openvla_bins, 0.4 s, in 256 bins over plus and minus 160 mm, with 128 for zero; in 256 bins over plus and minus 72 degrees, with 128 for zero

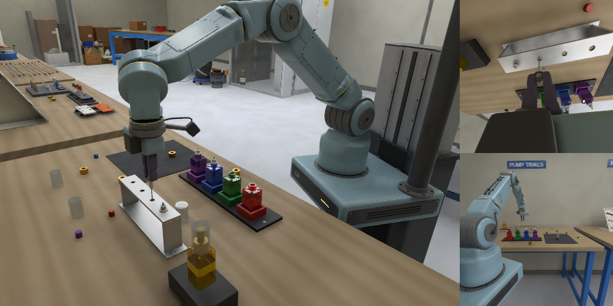R -160 43 659, -2 92 40, -63 -32 71, 9. Base. Camera 448, 2 -92 -40

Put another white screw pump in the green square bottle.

155 90 132 128 128 128 23 128 128 128
